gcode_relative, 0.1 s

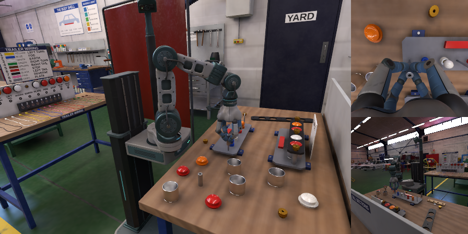R 414 43 91, 0 0 -100, 71 71 0, 11, tips 0 -15 156, 15 0 156, 0 15 156, -15 0 156. Base. Camera 642 -802 524, -48 80 -35, 87 49 -7

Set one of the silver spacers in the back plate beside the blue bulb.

G91 G1 X0.0 Y0.0 Z-7.4 A0.0 B0.0 C0.0 S0.0
